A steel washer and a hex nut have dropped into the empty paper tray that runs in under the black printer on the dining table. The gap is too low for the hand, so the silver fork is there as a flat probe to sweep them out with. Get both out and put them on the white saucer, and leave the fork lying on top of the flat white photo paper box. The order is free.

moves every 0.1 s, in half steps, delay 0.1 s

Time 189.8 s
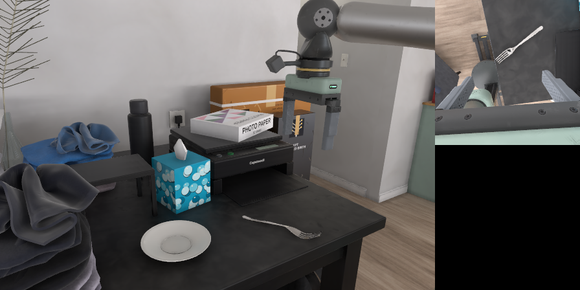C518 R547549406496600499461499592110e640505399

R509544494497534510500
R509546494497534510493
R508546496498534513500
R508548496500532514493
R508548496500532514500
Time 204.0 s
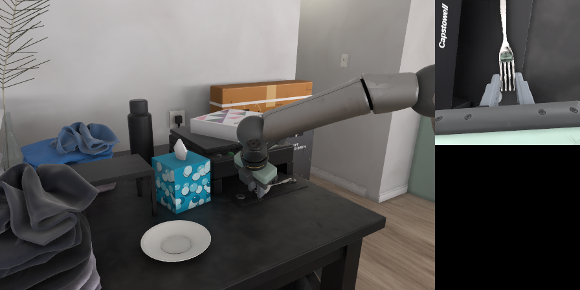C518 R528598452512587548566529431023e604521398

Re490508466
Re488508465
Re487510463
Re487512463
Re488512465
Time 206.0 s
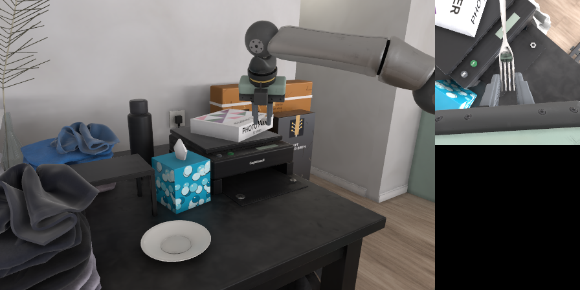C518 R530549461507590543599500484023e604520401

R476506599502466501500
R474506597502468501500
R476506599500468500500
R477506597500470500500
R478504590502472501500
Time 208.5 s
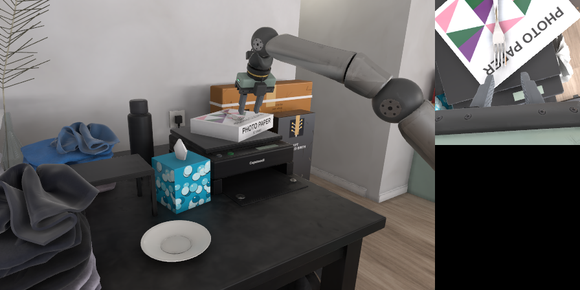C518 R529551495487592536595500532042e605525421

R584514435486506495500
R584518437485506494500
R580530439482508494500
R574546445482508494500
R564566459483506493500
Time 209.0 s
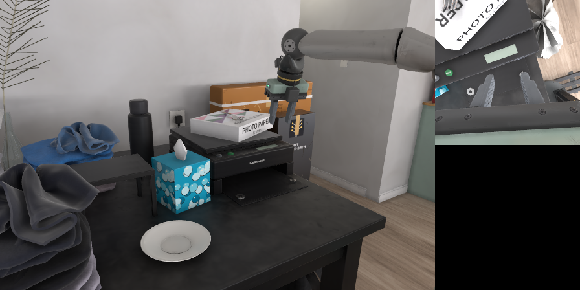C518 R551558478493597523597501526042e625510408

R549582473485506494500
R530594489485506497500
R516598502487504498500
R509598509488504496500
R506588509491502496500
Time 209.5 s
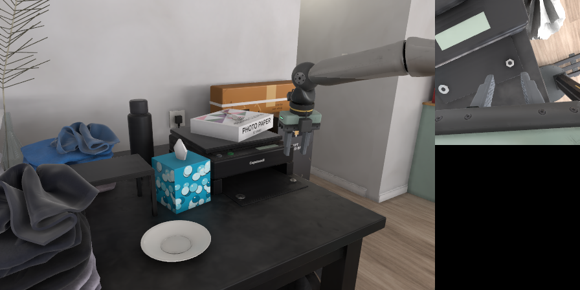C518 R559583475497599510598500522042e626509409

R504570508494502498500
R504548505496502499500
R502522501
hold
R500500500
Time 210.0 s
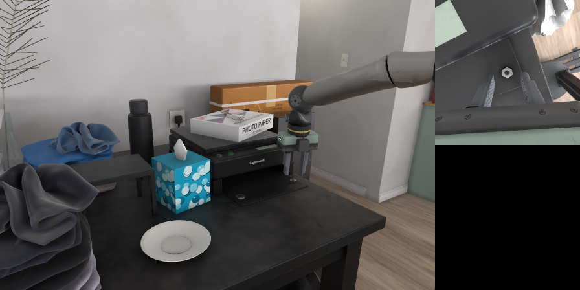C518 R560595477499600507598500520042e623511412

hold
R500504500
R497516500
R497528500
R497534500500502500500
R500528500
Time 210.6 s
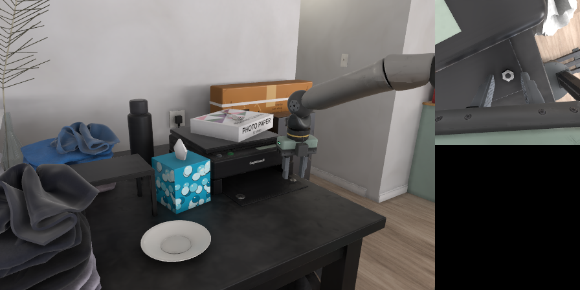C518 R559600477499600507598500520042e621512412

R500516500
hold
hold
R500500500500500500460
R500500500500500500460
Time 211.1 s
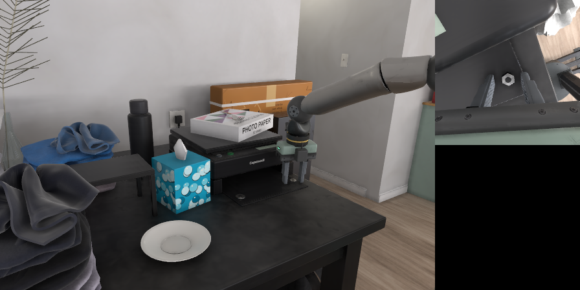C518 R559602477499600507598500520028e620513412

R500500500500500500472
hold
R501496498
R502480497
R500462490500498500500
R485454472502488501500
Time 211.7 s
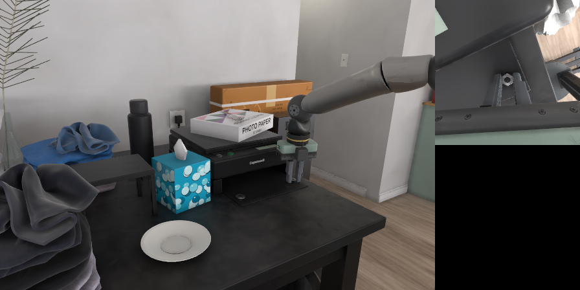C518 R559598476498600507598500520018e622512411

R470456456502478501500
R454472447503470502500
R448490446503466502500
R445498443503464502500
R443496442503466502500
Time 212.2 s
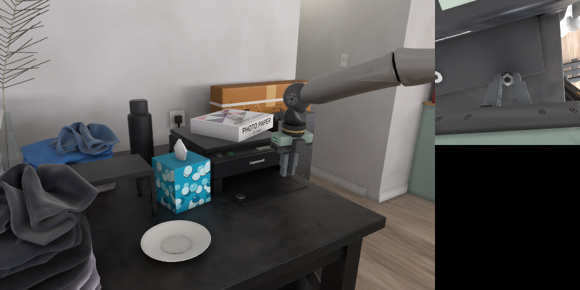C518 R549591463495599509590501543018e623510407

R443496442503466502500
R443498439503464502500
R441498438505464503500
R438498436504466505500
R435498433502466504500
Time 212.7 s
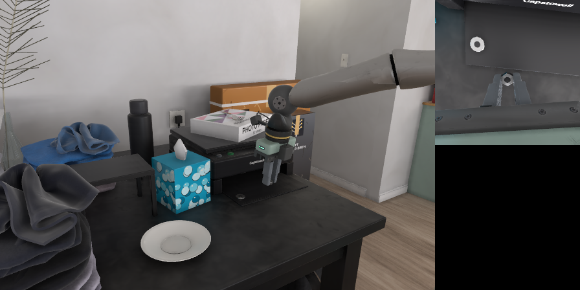C518 R531590445489599510568501573018e618512403

R431500431502466504500
R428500429502466504500
R428500429502468504500
R428502426502470504500e462526495
R428502426501470506500
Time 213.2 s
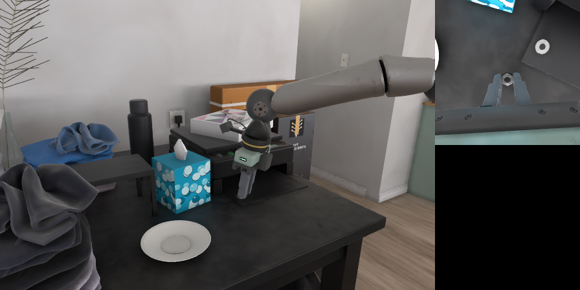C518 R513590427483598508545500589018e608517401

R428502429501470506500
R428500426502470504500
R428502426502470504500
R428504429499470504500
R431506431499470504500
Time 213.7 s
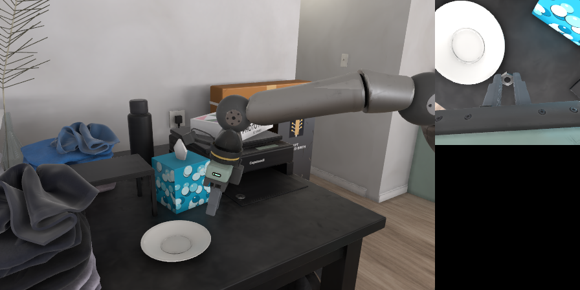C518 R493591407478598504517500599018e595528397

R440512440502474504500
R464526462500486503500
R486534485499494502500
R497520498
R500506500
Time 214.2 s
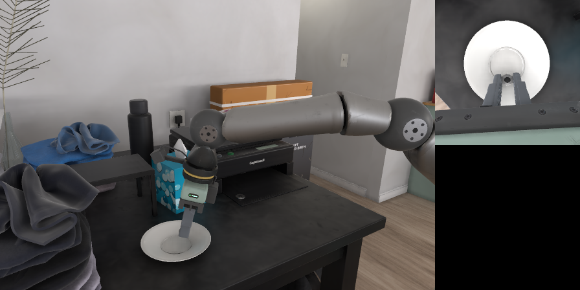C518 R483596396476597500501500600018e587536395

hold
hold
R500508500500500503500
R500516500
R500518500501500506500
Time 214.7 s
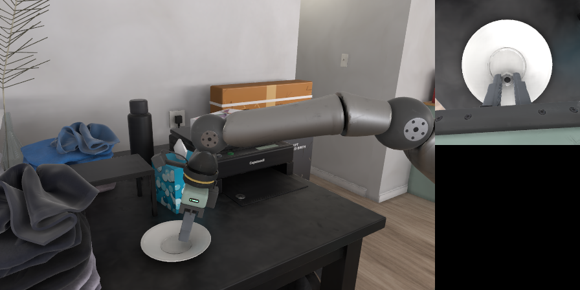C518 R483599396474597500501500600018e588535395

R500516500
R500510500
R500506500500500500510
hold
R500498500
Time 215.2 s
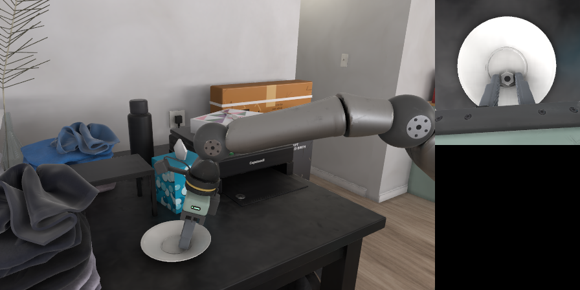C518 R483601396473596500501500600028e589534395

hold
R500498500
R500482500
R500464503500502500500
R510456520498510499503
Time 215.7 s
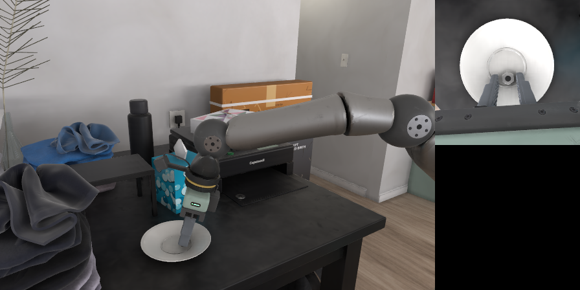C518 R483596396473596501503500600028e589534395

R520456537496520495504
R530470551496528492500
R532488558496530492503
R535496562495532489500
R536498563495534489500
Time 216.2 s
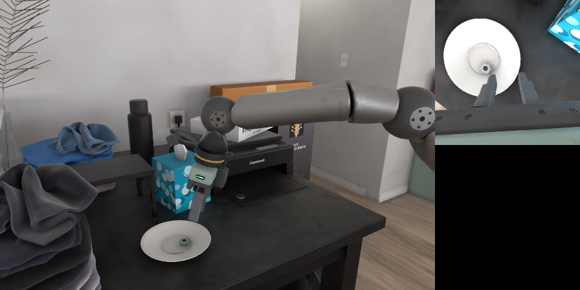C518 R491590412481598503530503595035e592530398

R535498562494532491500
R536498563494532491505
R536498563497532490500
R536498560497532490500
R535498562494534491500
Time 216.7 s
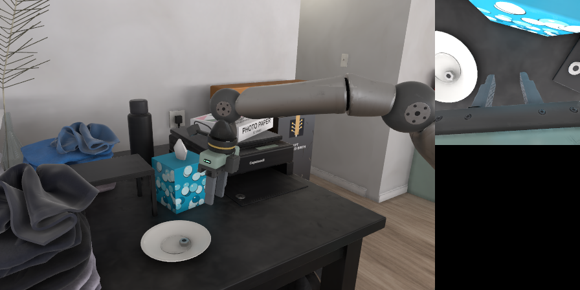C518 R500590427489599503555503583040e595529404

R535498562494534491504
R537500561497532490500
R539502562497530490500
R541510566496528492500
R543518563496524492500
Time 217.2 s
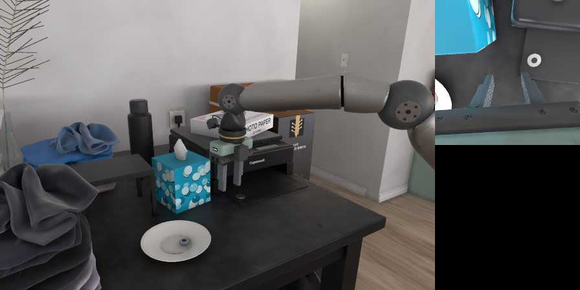C518 R511590444498600501578501563044e596529410

R537522548498514496500
R524522532500504500503
R512512514
hold
R500500500
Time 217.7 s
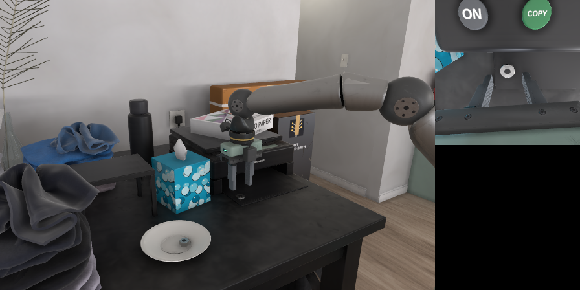C518 R517594452500600500582500558047e598528413

hold
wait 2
R498518499
R498534499
R498540499
R500534497
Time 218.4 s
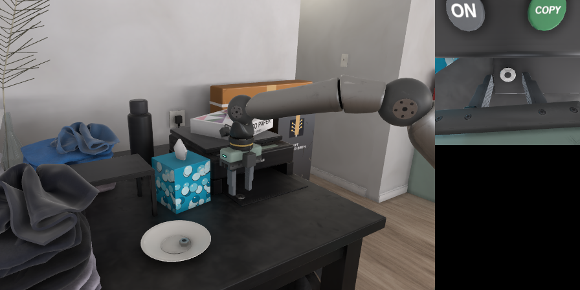C518 R516600452500600500582500558047e597528413

R500520497
hold
hold
R499504502500500500460
R499504502500500500460
R500504500500500500460
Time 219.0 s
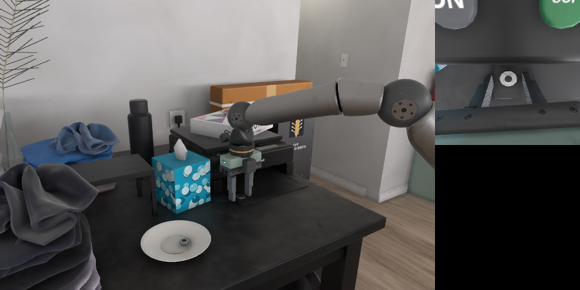C518 R516602452500600500582500558027e597529413

hold
R500500500
R502482497
R501462491500498500500
R490448473502488504500
R475450455504478505500
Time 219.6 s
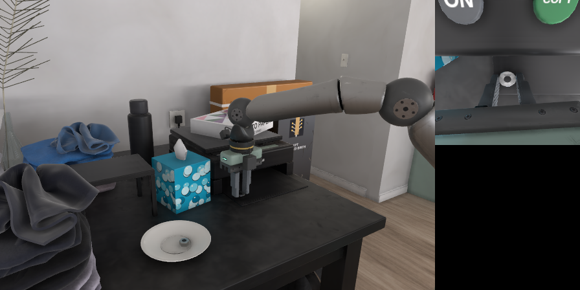C518 R516597450499600500581500559026e598527411

R465466446505470506500
R458484445507466507500
R454494440507464507500
R452496436506464509500
R448498436506464509500
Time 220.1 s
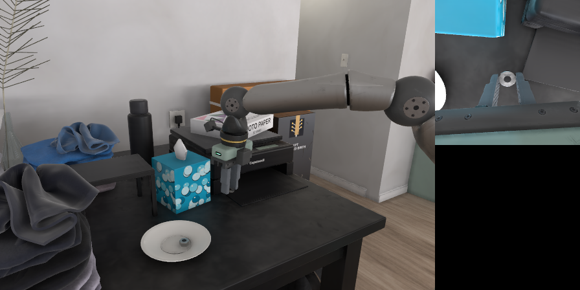C518 R506591435492600505559501581026e597527405

R446498432506464509500
R442500426505464511500
R438500421503464512500
R435504419505466511500
R435504416503466510500
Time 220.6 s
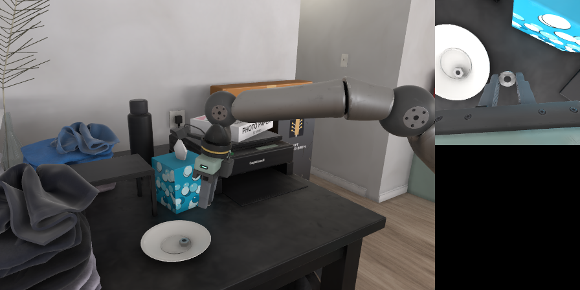C518 R490590414481598505528501596026e590533399

R435504416502466511500
R439510424502468511500
R460524449501478508500
R484536478500490503500
R498524496
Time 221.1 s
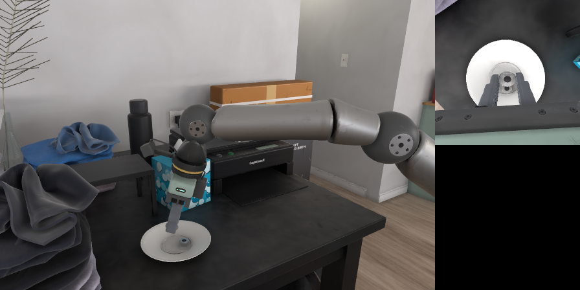C518 R476595396473596501502500600026e582543394

hold
hold
R500500500
R500502500
R500508500
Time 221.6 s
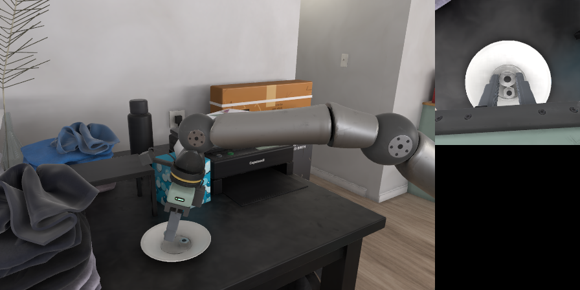C518 R475597396473596501501500600026e582543394

R500516500
R498520499
R498518499
hold
R500504500500500500510
